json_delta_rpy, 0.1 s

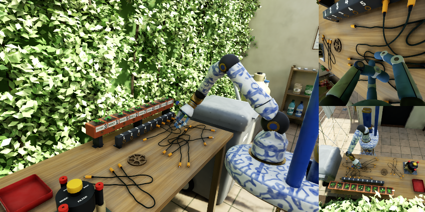R 584 -19 88, 33 53 -78, -42 -66 -62, 24, tips 0 29 102, 13 8 146, -13 8 147. Base. Camera -16 976 602, 56 -76 -32, -79 -61 4

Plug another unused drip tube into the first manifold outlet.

{"arm": {"position": {"x": -7.7, "y": 21.1, "z": -0.8}, "rotation": {"roll": -0.2, "pitch": 0.0, "yaw": 6.7}}}
